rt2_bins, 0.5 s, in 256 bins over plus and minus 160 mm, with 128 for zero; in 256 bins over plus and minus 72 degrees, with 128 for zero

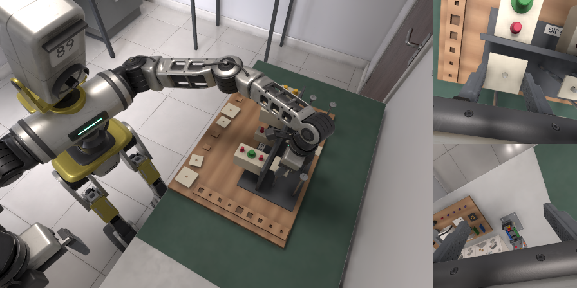R 420 -240 370, 0 0 -100, 0 100 0, 110. L 556 320 177, -18 -4 -98, -24 97 0, 52. Base. Camera 671 -102 877, -37 41 -83, 74 67 0

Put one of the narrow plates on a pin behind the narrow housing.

0 128 128 128 128 128 128 0 128 128 133 128 128 128 106 128 128 128
